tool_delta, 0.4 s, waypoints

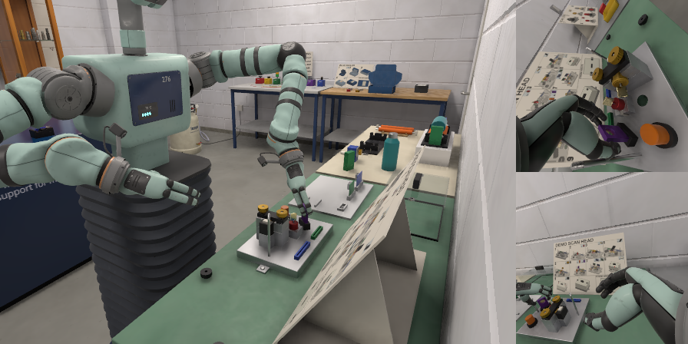R -141 258 564, 54 57 62, 75 0 -66, 35, tips 13 15 104, 20 63 105, 6 63 105. L 111 392 762, 30 95 3, -8 -1 100, 40, tips 13 -13 105, 17 -65 105, 3 -66 106. Base. Camera 469, -1 36 93, 100 2 0

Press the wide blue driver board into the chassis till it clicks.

R500500500500500500501t500500500i500501500m500500500 L500502467500500499500t500500500i500501500m500500500 B500500500
